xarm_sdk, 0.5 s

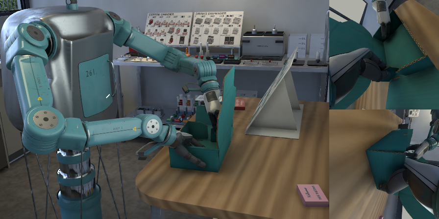R 543 -107 24, 72 0 -69, 0 100 0, 8, tips 12 34 123, 20 55 122, 4 59 123. L 540 98 53, 22 9 -97, -38 92 0, 0, tips 16 -40 124, 21 -51 126, 4 -52 126. Base. Camera 830 -1115 539, -35 88 -31, 93 36 -5
right.set_servo_cartesian([542.7, -107.1, 24.4, -179.7, 46.2, -179.7])
right.set_gripper_position(68)
right.move_thumb(11.6, 34.5, 122.9)
right.move_index(20.4, 55.3, 122.3)
right.move_middle(4.3, 59.1, 123.1)
left.set_servo_cartesian([540.4, 98.2, 53.2, -179.9, 13.5, -157.4])
left.set_gripper_position(0)
left.move_thumb(15.8, -39.6, 123.7)
left.move_index(20.7, -50.8, 125.6)
left.move_middle(3.8, -51.8, 125.5)
base.move(0.0, 0.0, 0.0)

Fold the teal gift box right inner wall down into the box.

right.set_servo_cartesian([544.4, -108.5, 9.7, -179.9, 48.0, -179.3])
right.set_gripper_position(2)
right.move_thumb(14.6, 41.5, 120.9)
right.move_index(20.4, 54.0, 122.5)
right.move_middle(4.3, 58.4, 122.6)
left.set_servo_cartesian([542.5, 98.4, 51.7, -180.0, 13.5, -157.3])
left.move_thumb(19.8, -62.6, 113.7)
left.move_index(19.8, -34.9, 118.7)
left.move_middle(4.9, -44.8, 121.5)
